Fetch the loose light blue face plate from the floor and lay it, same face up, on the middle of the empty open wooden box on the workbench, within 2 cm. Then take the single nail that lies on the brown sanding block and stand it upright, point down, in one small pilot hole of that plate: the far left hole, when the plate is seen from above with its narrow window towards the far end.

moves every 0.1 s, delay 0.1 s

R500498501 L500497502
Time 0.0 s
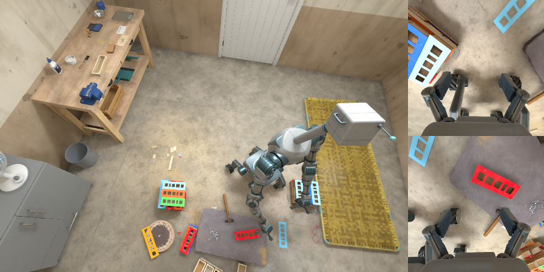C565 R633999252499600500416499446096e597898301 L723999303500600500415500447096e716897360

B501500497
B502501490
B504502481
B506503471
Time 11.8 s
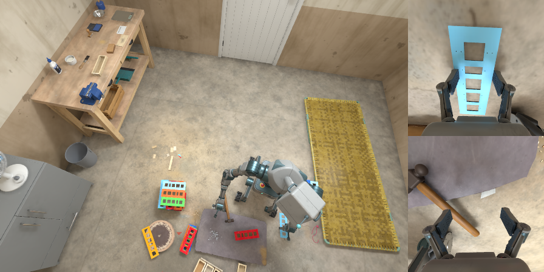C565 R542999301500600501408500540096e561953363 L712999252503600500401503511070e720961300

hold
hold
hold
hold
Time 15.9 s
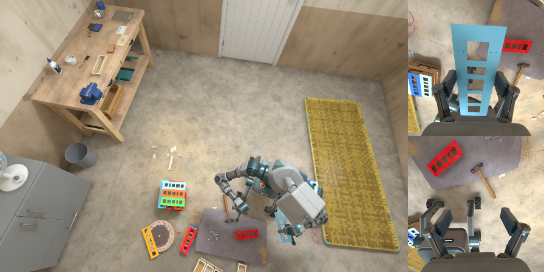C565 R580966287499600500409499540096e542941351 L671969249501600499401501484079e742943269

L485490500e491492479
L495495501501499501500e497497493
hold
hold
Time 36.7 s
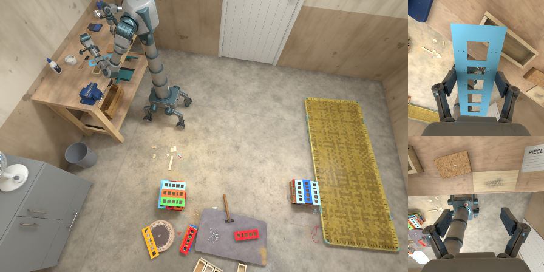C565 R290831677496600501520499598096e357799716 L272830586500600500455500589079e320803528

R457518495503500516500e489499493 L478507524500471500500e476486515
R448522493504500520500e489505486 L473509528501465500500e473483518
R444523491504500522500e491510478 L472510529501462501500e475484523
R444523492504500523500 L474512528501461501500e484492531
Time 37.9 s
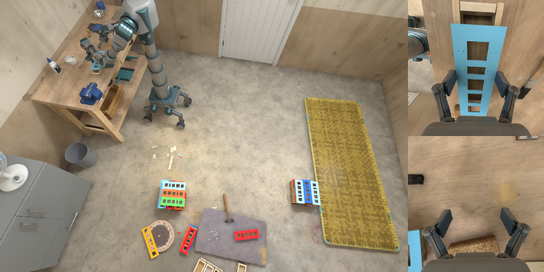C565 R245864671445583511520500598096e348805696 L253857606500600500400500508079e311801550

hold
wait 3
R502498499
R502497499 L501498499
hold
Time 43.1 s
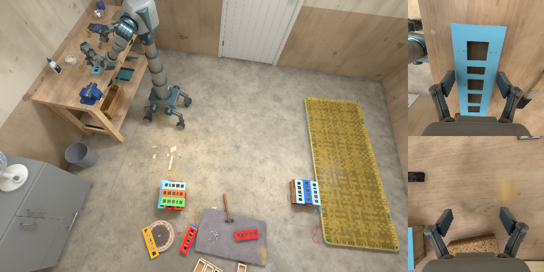C565 R247861670446584509514499599080e349804699 L253861598500600500400500508096e313802545

R510485499508469490460 L502494500
R511486499509465488470 L501487500499505500500
R512487498509463488500 L500482499498511501500
R514490498509463488500 L500485499495521502500
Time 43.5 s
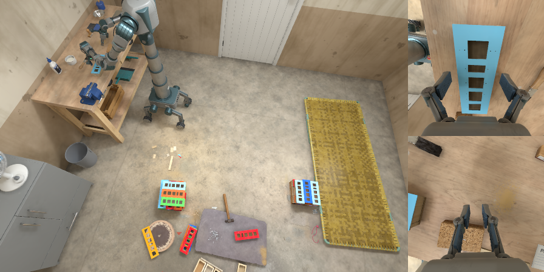C565 R251856670458591497467488593020e344796708 L253857598500600499401500514096e312801544

R517493498509464488500 L501490499492531502500
R518497498508464487500 L501491499492535503500
R518500499508464487500 L500491499493536504500
R518501498509464488500 L500491499494536505500e492490489
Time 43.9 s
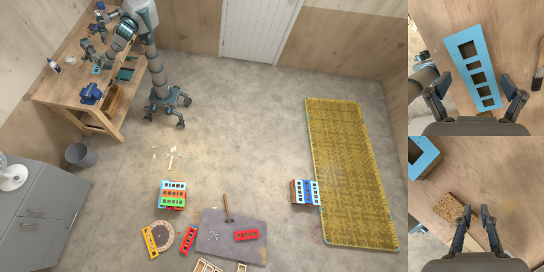C565 R258854669479598492421488560020e339789710 L253853598493599490418500557096e309798542

R519501498509465489500 L499491500494535507460e493490487
R517501499507471490500 L499491500495535507460e495491485
R514502499505479492500 L499491501496535507460e497491483
R511506498503489496500 L499492502498536508460
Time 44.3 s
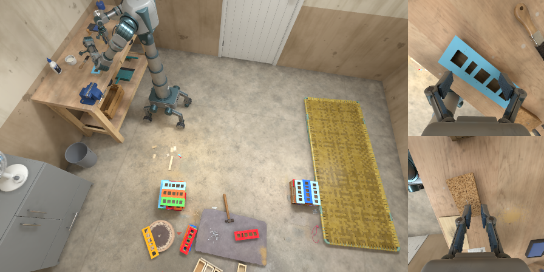C565 R265856669498600498401498515020e335786709 L252850598476597490460500592076e307794534

R507507499 L498491503499536509460
R504504500 L498492504500535509464
R502500500 L498492505501535508500
L498493506502536508500
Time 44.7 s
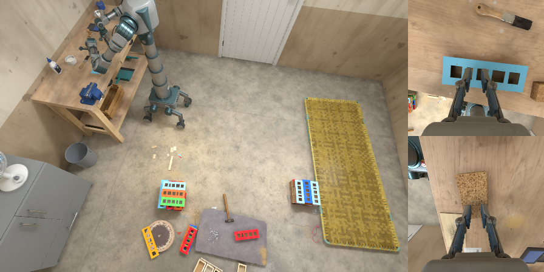C565 R268858668500600500400500509020e335787708 L251847600462592505514500599010e308790524

L498495506503536508500e500486478
L498497507505536507500e499485480
L498499507506536507500e499486483
L499501506507536506500
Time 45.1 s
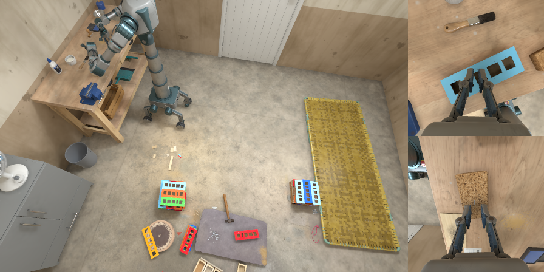C565 R268858668500600500400500510020e335787708 L250846603462587532565500576010e308784515

L500503505507535504500
L501503504507533503500
L500503503507531503500
L500504501507530502500
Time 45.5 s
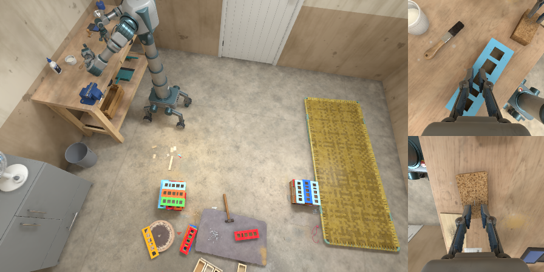C565 R268858668500600500400500510020e335787708 L250848605480580556594500534010e306779513

L502504501507531501500
L504504502508530500500
L504503502507527500500
L504503501505522500500
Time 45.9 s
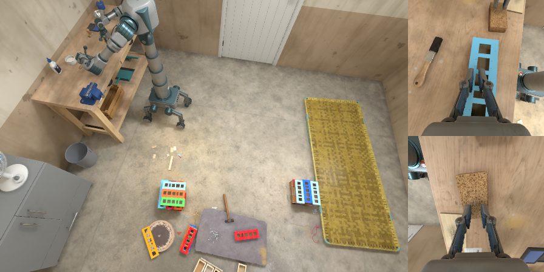C565 R268858668500600500400500510020e335787708 L250850605507573568599500490010e304784522

L503506501503514500500
L503508501502507500500
L502504501
hold
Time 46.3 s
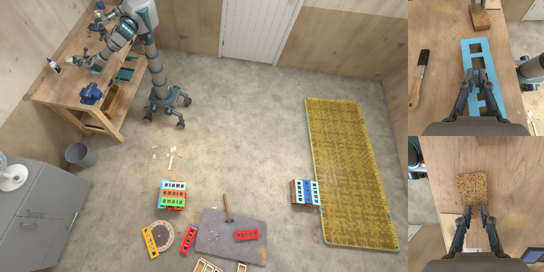C565 R268858668500600500400500510020e335787708 L250853606521569569596500471010e303786528

hold
hold
R502500500500499500487
R503501500500498500500
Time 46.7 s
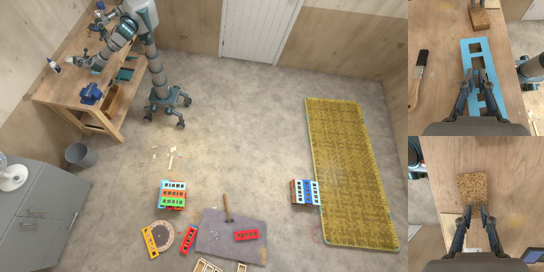C565 R268859668500600500400500509016e335787708 L250853606520569569596500471010e303786528

R504501500500497500500
R503502501
R502502501
R501502500
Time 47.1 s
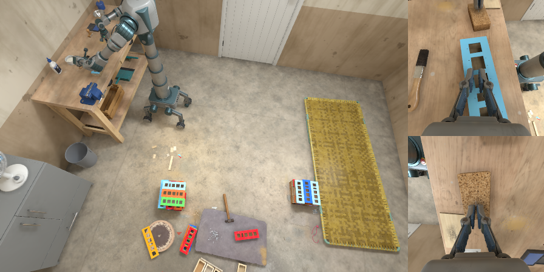C565 R268860668500600500400500506005e336787708 L250853606520569569596500471010e303786528

R501502500
R501502500
R501501500
R501501500
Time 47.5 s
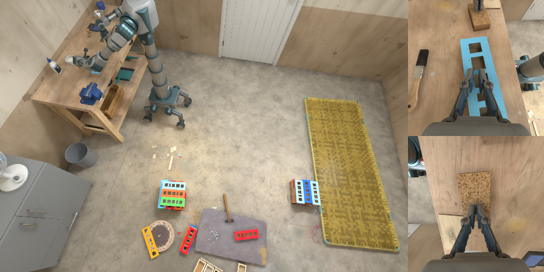C565 R268861668500600500400500506004e336788708 L250853606520569569596500471010e303786528

R502502500
R501498500
hold
hold
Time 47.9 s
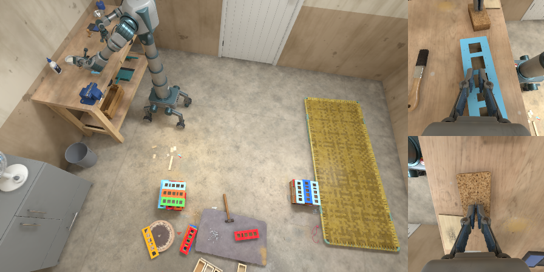C565 R268861668500600500400500506005e336788708 L250853606520569569596500471010e303786528

R502499500
hold
hold
R501503500
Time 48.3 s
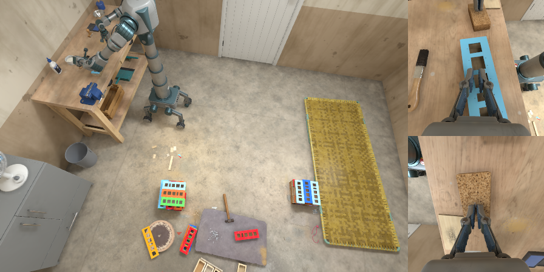C565 R269861668500600500400500506004e336788708 L250853606520569569596500471010e303786528

R501506500
R501509500
R501512501
hold
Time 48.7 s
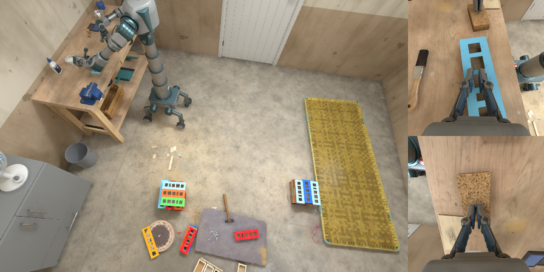C565 R268862668500600500400500507004e335788707 L251853606520569569596501471010e302786529

hold
R501510501
R501507501
R501504501
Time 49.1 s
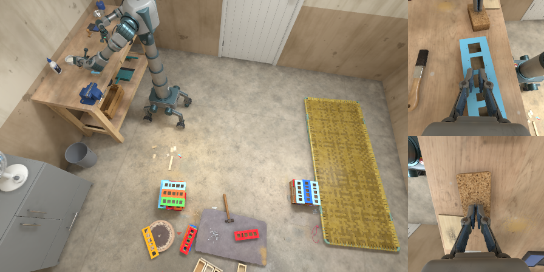C565 R268862668500600500400500507003e335788707 L250853606520569569596501471010e302786529

R501502501
R502500500
R502498500
R502497500
